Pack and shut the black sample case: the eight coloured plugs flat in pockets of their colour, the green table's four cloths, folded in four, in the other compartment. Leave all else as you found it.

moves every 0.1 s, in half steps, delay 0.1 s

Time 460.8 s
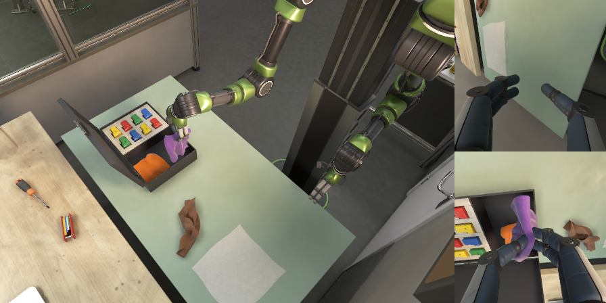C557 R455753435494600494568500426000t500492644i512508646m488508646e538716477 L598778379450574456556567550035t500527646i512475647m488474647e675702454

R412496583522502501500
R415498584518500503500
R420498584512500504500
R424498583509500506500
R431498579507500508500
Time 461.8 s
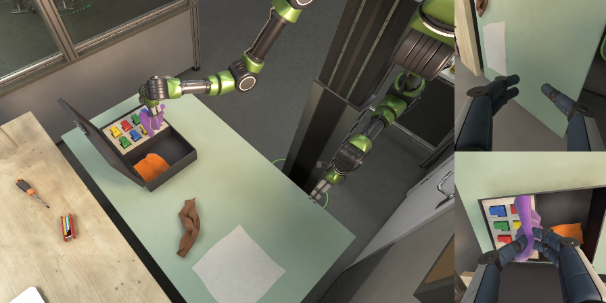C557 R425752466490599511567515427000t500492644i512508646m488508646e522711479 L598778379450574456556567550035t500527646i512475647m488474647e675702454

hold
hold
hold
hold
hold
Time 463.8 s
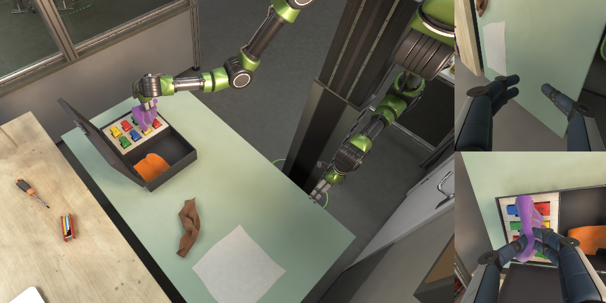C557 R415757477485597517566522428000t500492644i512508646m488508646e517709482 L598778379450574456556567549035t500527646i512475647m488474647e675702454

R523538479512500512500
R527534475512500512500
R528532473512500512500
R529530471511500510500
R528532473511500510500
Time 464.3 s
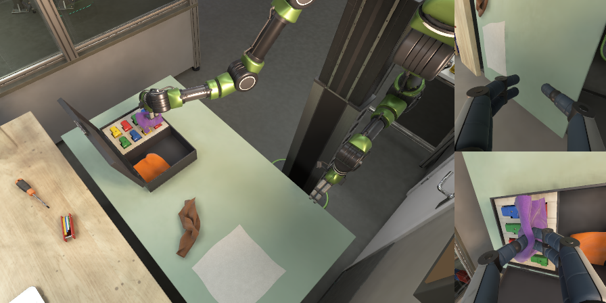C557 R419765473478594525564533430000t500492644i512508646m488508646e522711480 L598778379450574456556567550035t500527646i512475647m488474647e675702454

R527530472511500510500
R527532472511500510500
R528532473511500510500
R528532473511500510500
R528532473509500511500
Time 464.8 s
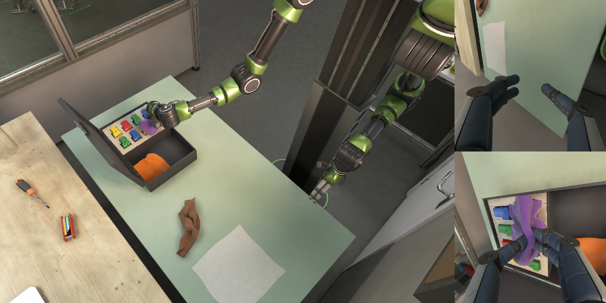C557 R424772467472591532561542433000t500492644i512508646m488508646e525712477 L598778379450574456556567550035t500527646i512475647m488474647e675702454

R528532473508500509500
R527532472508500509500
R526532473510500508500
R527532472510500508500
R528530473509500506500
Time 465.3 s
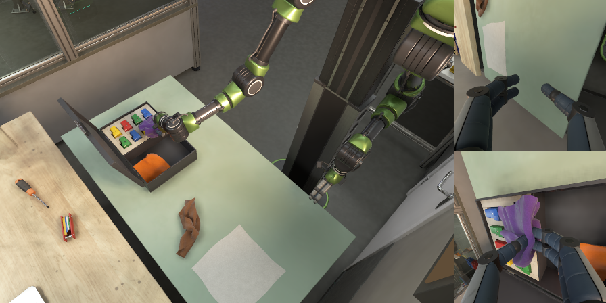C557 R429778461466586538558551436000t500492644i512508646m488508646e527712474 L598778379450574456556567550035t500527646i512475647m488474647e675702454

R528530473
R527530475502500503500
R527528475
R523524477
R519518481
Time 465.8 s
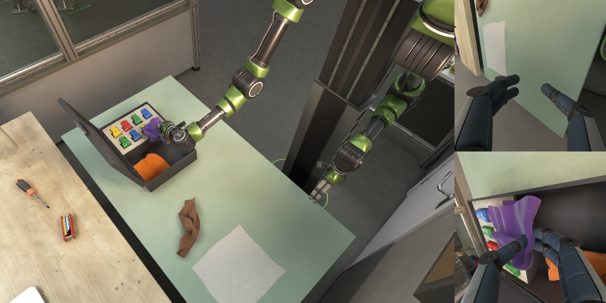C557 R435785455463584540556554438000t500492644i512508646m488508646e527710469 L598778379450574456555567550035t500527646i512475647m488474647e675702454

R513512490
hold
hold
hold
R503500498
R506502491499500498500
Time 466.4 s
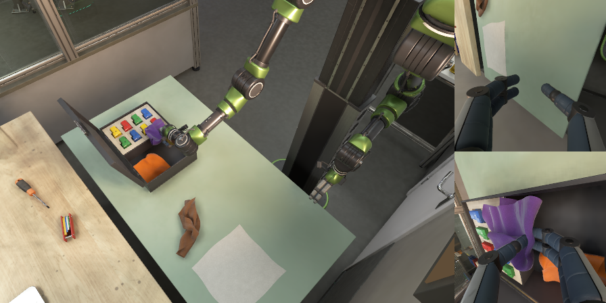C557 R436787454463584540556554438000t500492644i512508646m488508646e527710468 L598778379450574456555567550035t500527646i512475647m488474647e675702454

R511506487498500497500
R515508482
R515512479495500496500
R517512478495500496500
R517512478494500494500
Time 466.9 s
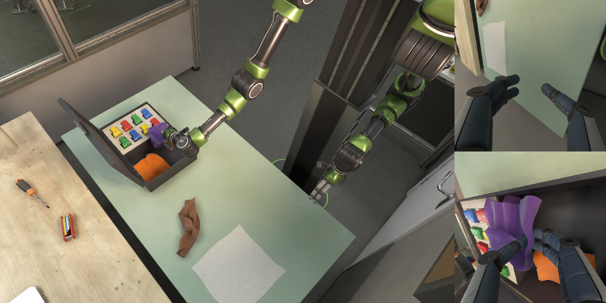C557 R438789451465585539557552437000t500492644i512508646m488508646e526709467 L598778379450574456556567550035t500527646i512475647m488474647e675702454

R518512480494500494500
R519514481490500492500
R519514481489500490500
R519514481487500489500
R518516484486500488500
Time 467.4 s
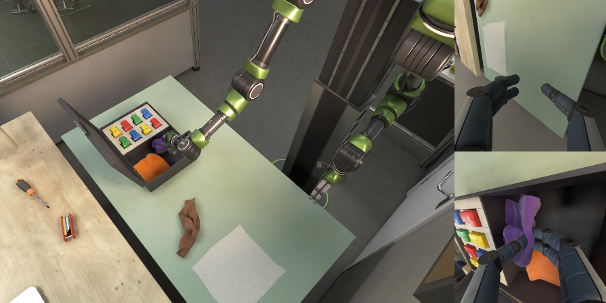C557 R442792446470589534560545434000t500492644i512508646m488508646e526709466 L598778379450574456555567550035t500527646i512475647m488474647e675702454

R517518485485500486500
R514520489481500484500
R513522490480500482500
R509524492479500480500
R506526494480500482500
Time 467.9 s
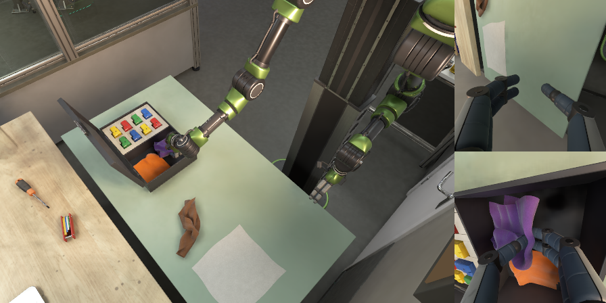C557 R445796443480595523564531429000t500492644i512508646m488508646e527710467 L598778379450574456556567550035t500527646i512475647m488474647e675702454

R505526497480500482500
R504524500485500486500
R503518501487500489500
hold
hold
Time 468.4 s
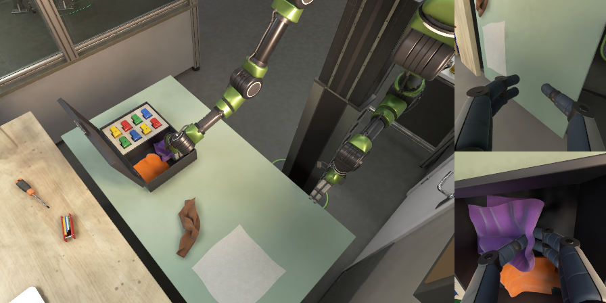C557 R446801442490599511566515427000t500492644i512508646m488508646e525709468 L598778379450574456556567550035t500527646i512475647m488474647e675702454

hold
R503500501
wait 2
R502500499493500492500t500501500m500499499
R502502499485500486500t500498501i500502500m500502500
R503504498477500477500t500490502i500509501m500510501
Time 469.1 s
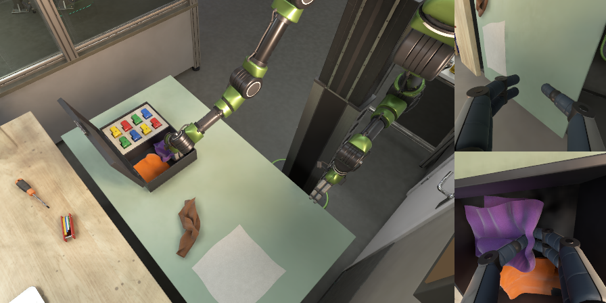C557 R446802442492599509567512426000t500491644i512508646m488508645e524709469 L598778379450574456556567550035t500527646i512475647m488474647e675702454

R506502499472500473500t500489502i500511501m500511501
R505500497474500476500t500491501
R503496498481500484500
R503488498487500489500
R503480498491500494500
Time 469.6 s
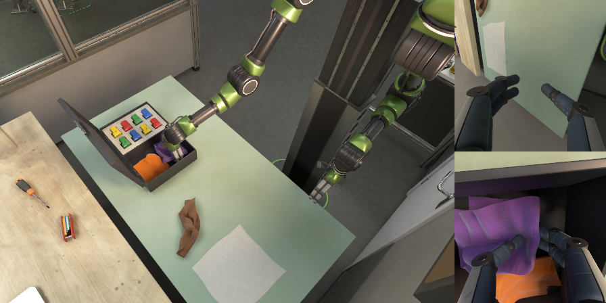C557 R447803441507600493567491426021t500480646i512518647m488518646e522709472 L598778379450574456556567550035t500527646i512475647m488474647e675702454

R505470497494500494500
R506460499495500496500
R507448496495500496500
R509438495495500496500t500499500i500501500m500501500
R511430491495500496500
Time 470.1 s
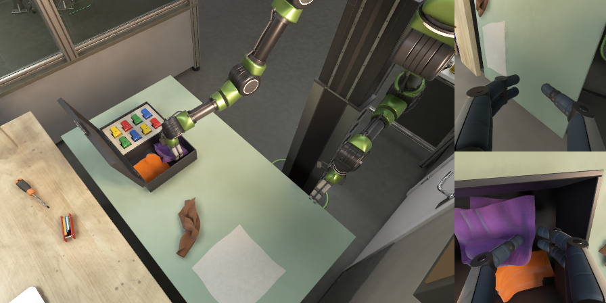C557 R448795440511599488566484427022t500480646i512519647m488519646e525711475 L598778379450574456556567550035t500527646i512475647m488474647e675702454

R515424486495500496500t500498500i500502500m500503500
R523426479495500496500m500502500
R527434475497500495500
R523454479
R513474487
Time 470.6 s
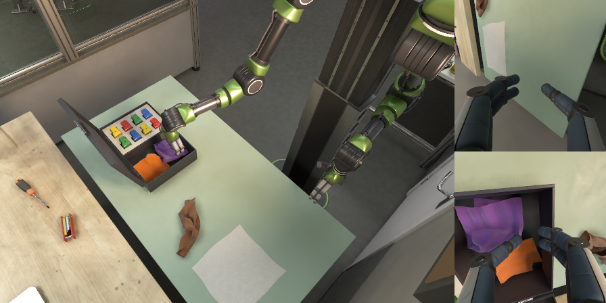C557 R450782437513598485566480427026t500478646i512521647m488521647e528713476 L598778379450574456556567550035t500527646i512475647m488474647e675702454

hold
hold
hold
hold
hold
R510496489495504499500
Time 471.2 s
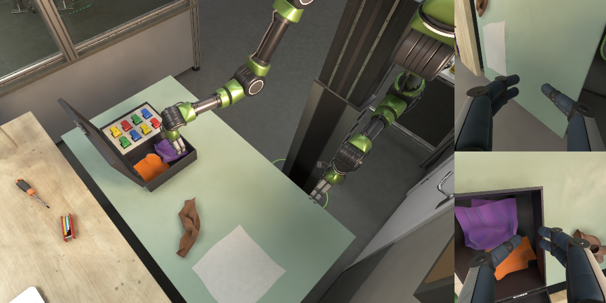C557 R452779435514598485566479428026t500478646i512521647m488521647e529713476 L598778379450574456556567550035t500527646i512475647m488474647e675702454

R519492477489510497500
R529490459482518494500
R538488447476524491500t500499500i500501500m500501500
R540490438473528490500
R541494436472530489500
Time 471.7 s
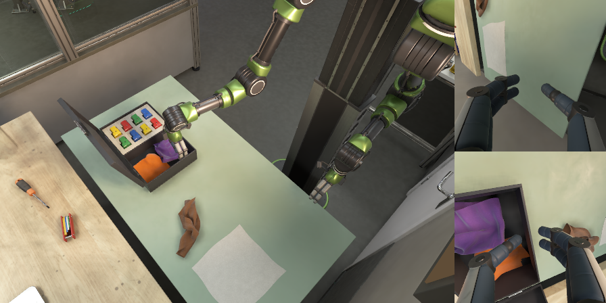C557 R456778428515595474557470424027t500477646i512522647m488522647e530713476 L598778379450574456556567550035t500527646i512475647m488474647e675702454

R538498435471530487500
R533504435471530487500t500499500i500501500m500501500
R530514437471530487500
R527524437471530487500
R526536438471530487500
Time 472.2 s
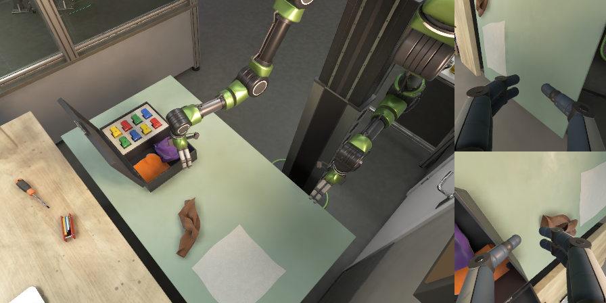C557 R463779414515587453538451422030t500476646i512523647m488523647e532714476 L598778379450574456556567550035t500527646i512475647m488474647e675702454

R523544437471530487500
R521552438471528487500
R519556439474524488500t500499500i500501500m500501500
R518564445477520488500
R516568449482516490500
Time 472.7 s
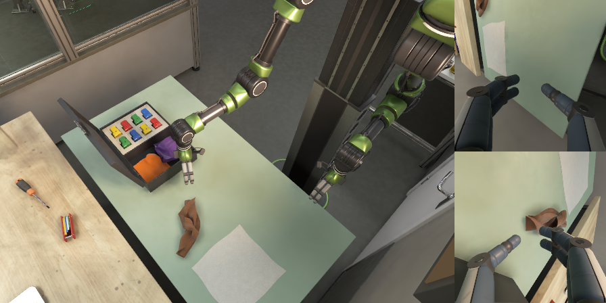C557 R467789401512575434517433427031t500476646i512523647m488523647e531714474 L598778379450574456556567550035t500527646i512475647m488474647e675702454

R513562459486512492500
R509550469490510495500
R506530482
R505514492
hold
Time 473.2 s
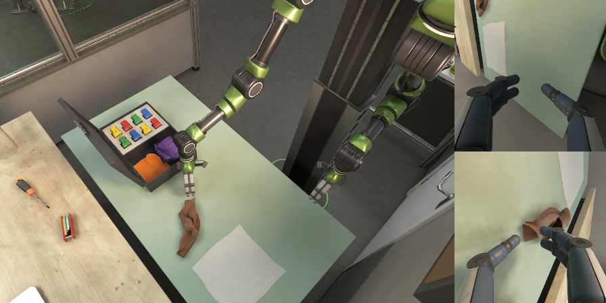C557 R469799393510568427508427432032t500475646i512524647m488524647e527710469 L598778379450574456556567550035t500527646i512475647m488474647e675702454

hold
hold
R499500498501496502500t500503499i500497499m500498499
R499502494503492505500t500506498i500495498m500496499
R500502488506484506500t500502500i500498500m500499500
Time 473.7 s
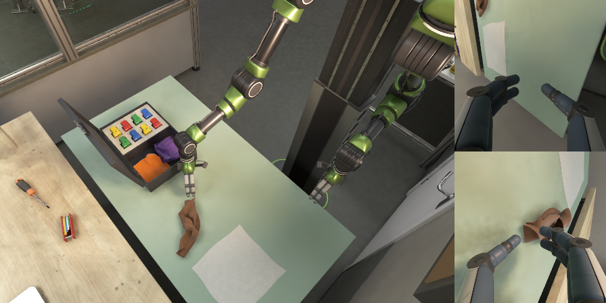C557 R469800393510568428509427432029t500477645i512522647m488523646e526710469 L598778379450574456555567550035t500527646i512475647m488474647e675702454

R502504485508480509500t500504499i500497499m500497499
R505504481510478508500t500498501i500501501m500500501
R505504478508476509500
R506502475508476509500t500498501
R507502477508478509500
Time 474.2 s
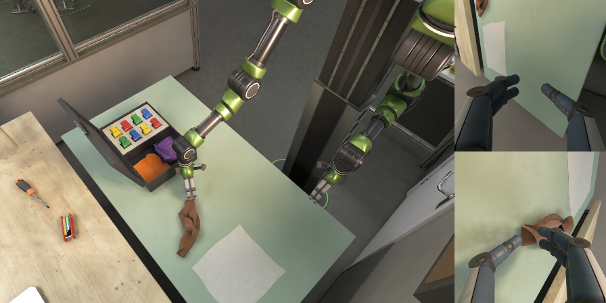C557 R469801390516573433523431431026t500478645i512521647m488521647e523706464 L598778379450574456555567550035t500527646i512475647m488474647e675702454

R509502476510480508500
R510500478509484506500
R510500478508486505500
R511500479507488503500
R510498482505490504500
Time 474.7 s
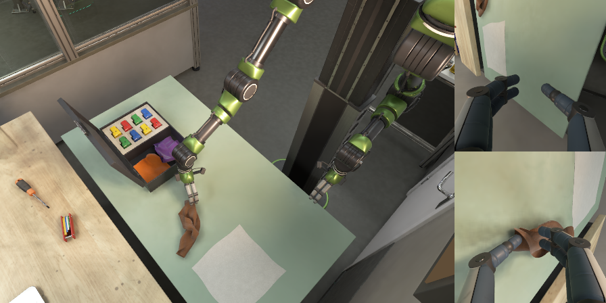C557 R471802385520577440535437431027t500477646i512521647m488521647e519701457 L598778379450574456555567550035t500527646i512475647m488474647e675702454

R508498486
hold
hold
hold
R503498501
hold
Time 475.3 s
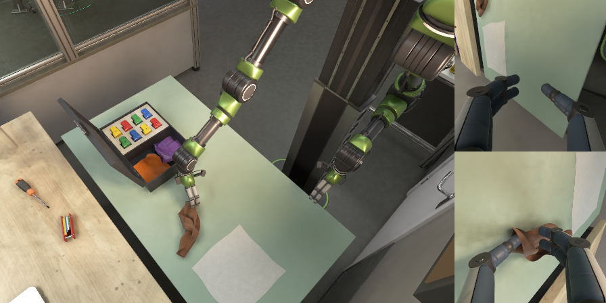C557 R472802382521578442538438431027t500477646i512521647m488521647e517698453 L598778379450574456555567550035t500527646i512475647m488474647e675702454

hold
R502498503502498503500t500502499i500498499m500498499
R500500504502498508500t500505499i500496499m500495499
R500502504509498511500t500505500i500495500m500495500
R500502504515498510500m500496500
R501502502522500510500t500504500i500496500m500496500
R500502500527500510500t500505500i500495500m500495500
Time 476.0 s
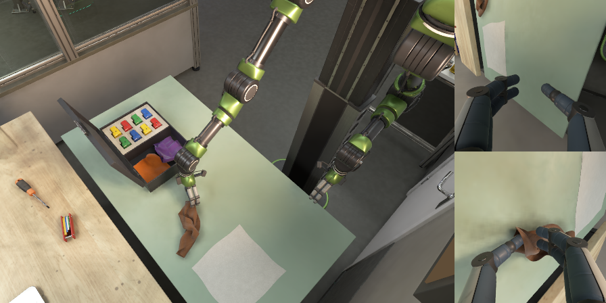C557 R472802383518583446542444428017t500483645i512517647m488516646e518698451 L598778379450574456555567550035t500527646i512475647m488474647e675702454

R500500500521500508500i500495500
R501498502515500505500t500504500i500495500m500495500
Rt500505500i500495500m500495500
Ri500495500m500495500
Rt500505500i500495500m500495500
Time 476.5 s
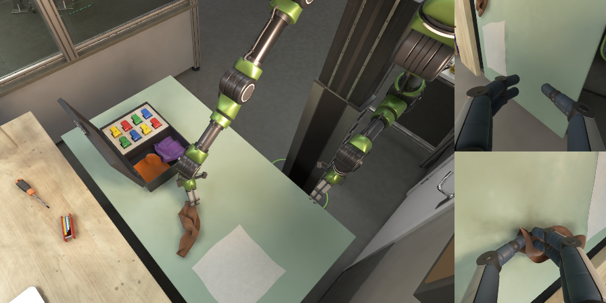C557 R471803383515589456544455422005t500489645i512510647m488510647e515689443 L598779379450574456556567550035t500527646i512475647m488474647e675702454

Rt500505500i500495500m500495500
Rt500505500i500495500m500495500
Rt500505500i500494500m500494500
Ri500497499m500496499
Rt500506498i500495498m500494498
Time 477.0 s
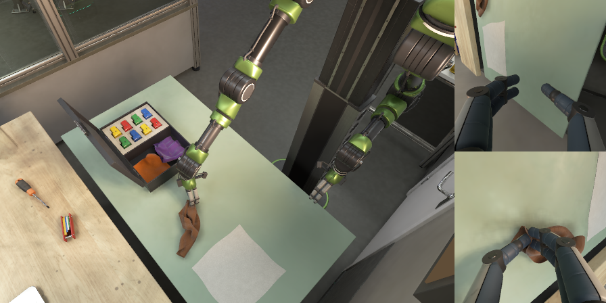C557 R471803383514589457544455422000t500493647i512505648m488506648e515689443 L598778379450574456555567550035t500527646i512475647m488474647e675702454

Rt500510495i500492496m500491496
hold
hold
hold
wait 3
R502492499498498501500
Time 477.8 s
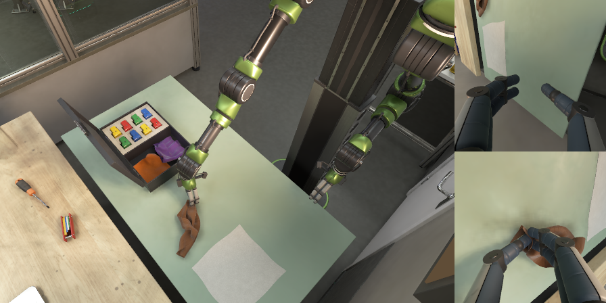C557 R471803383514589457544455422000t500494646i512504647m488505648e515689443 L598778379450574456555567550035t500527646i512475647m488474647e675702454

R504482500498498504500
R508468502494496506500
R514456503492496510500
R515446502488494512500
R518440499488492514500
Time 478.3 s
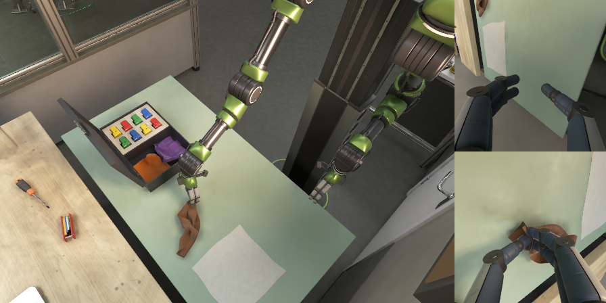C557 R472798383512588455547455424000t500494646i512504647m488505648e523701452 L598778379450574456555567550035t500527646i512475647m488474647e675702454

R519434496489490516500
R522430494490488518500
R525426492491486520500
R532424490491486520500 L498498501
R534422491490484522500 L486498504503500505500
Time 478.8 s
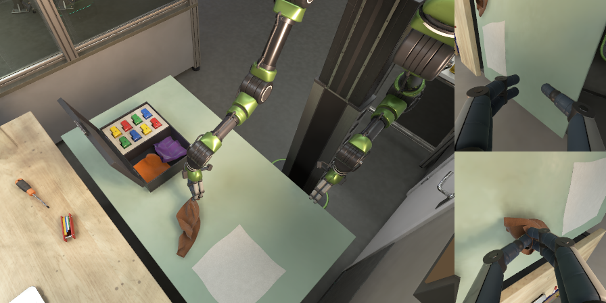C557 R477783381505586449560456433000t500494646i512504647m488505648e537712465 L598778379450574456556567550035t500527646i512475647m488474647e675702454

R535422493490484522500 L468496505508498509500
R537422496492482521500 L450494507512496516500
R538422498495482519500 L434492507516496518500
R539424500497482518500 L431492509517496520500
R542424503497482518500 L431490509518496522500
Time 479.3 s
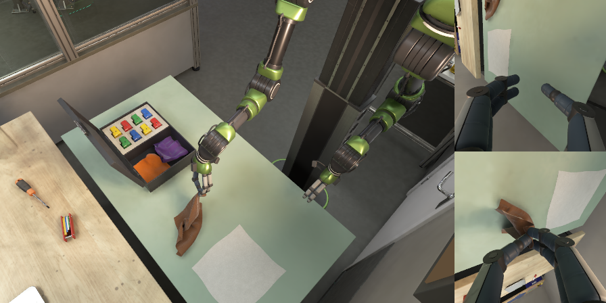C557 R483769380499584445572463442000t500494646i512504647m488505648e544716471 L590778380445573460549568555035t500527646i512475647m488474647e674705450

R544426506497482518500 L439490511521496523500
R546426510497482518500 L444490513523496523500
R547426512497484518500 L452490513528494523500
R545426513498484515500 L455490511533494524500
R543426514498486515500 L458490511538494524500
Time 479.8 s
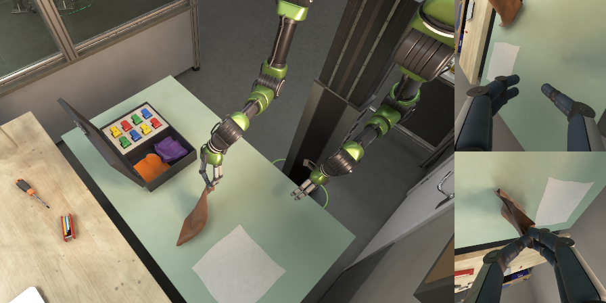C557 R492754381495582444583472451000t500494646i512504647m488505648e551719477 L578776382435569469536564567035t500527646i512475647m488474647e670709446

R542428515498486513500 L461490509539496526500
R543428516500486512500 L464488510539496526500
R545428520499488510500 L466488509538496524500
R546426521499488510500 L468488510538496524500
R547428523499488510500 L471488510537494522500
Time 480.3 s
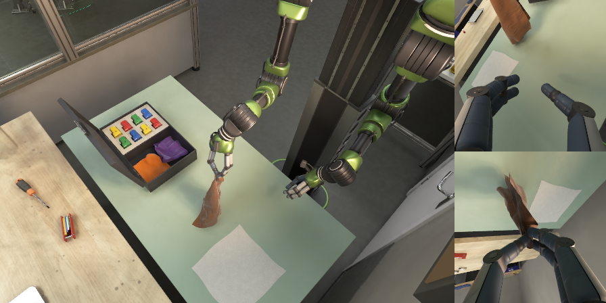C557 R500739384493582443589479460000t500494646i512504647m488505648e554720481 L569774384425564484524549584035t500527646i512475647m488474647e660712445

R547430523500488512500 L474488511538494524500
R547430523500488512500 L476488510537494522500
R548432525499490510500 L478488511538496524500
R548434525499490510500 L480488510537496522500
R543444521498492508500 L486490508530496519500
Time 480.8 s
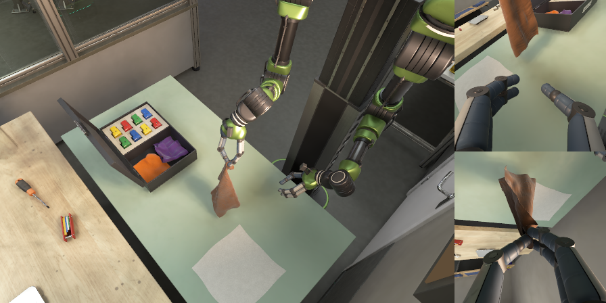C557 R510724389491581442594487467000t500494646i512504647m488505648e558720485 L563771387415553498514525596035t500527646i512475647m488474647e653715442

R534456517 L490492506524496516500
R522472513498496504500 L496494505515498510500
R511486507499498503500
R505494504
hold
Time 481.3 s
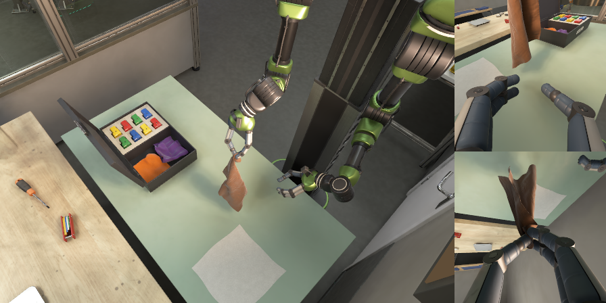C557 R515718391490580441595490470000t500494646i512504647m488505648e558721486 L562770387412547502511515598035t500527646i512475647m488474647e651716440

hold
hold
L501500502
R500500504
hold
